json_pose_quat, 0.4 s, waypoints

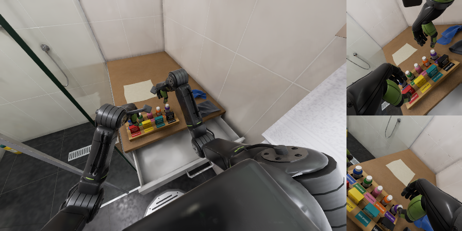R 564 -186 997, 7 1 -100, 98 18 7, 33, tips 15 23 124, 21 71 125, 4 71 125, -12 72 121, -27 73 110. L 482 -19 994, 8 -12 -99, -98 19 -10, 33, tips 15 -22 124, 21 -71 125, 4 -71 125, -12 -72 122, -27 -74 109. Base. Head -25 50. Camera 94 -33 1440, 58 -27 -77, -42 -91 0
{"right": {"position": [0.564, -0.186, 0.997], "rotation": [0.024, 0.639, 0.768, 0.027], "gripper": 0.033, "thumb": [0.015, 0.023, 0.124], "index": [0.021, 0.071, 0.125], "middle": [0.004, 0.071, 0.125], "ring": [-0.012, 0.072, 0.121], "little": [-0.027, 0.073, 0.110]}, "left": {"position": [0.482, -0.019, 0.994], "rotation": [0.006, 0.632, -0.772, 0.071], "gripper": 0.033, "thumb": [0.015, -0.022, 0.124], "index": [0.021, -0.071, 0.125], "middle": [0.004, -0.071, 0.125], "ring": [-0.012, -0.072, 0.122], "little": [-0.027, -0.074, 0.109]}, "base": [0.000, 0.000, 0.000], "head": [-0.437, 0.872]}

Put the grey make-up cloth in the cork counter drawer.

{"right": {"position": [0.564, -0.184, 0.998], "rotation": [0.025, 0.639, 0.768, 0.026], "thumb": [0.014, 0.024, 0.123], "middle": [0.003, 0.070, 0.125]}, "left": {"position": [0.481, -0.017, 0.994], "rotation": [0.007, 0.632, -0.771, 0.072], "ring": [-0.012, -0.071, 0.122], "little": [-0.027, -0.073, 0.109]}, "base": [0.008, -0.013, -0.098], "head": [-0.440, 0.872]}
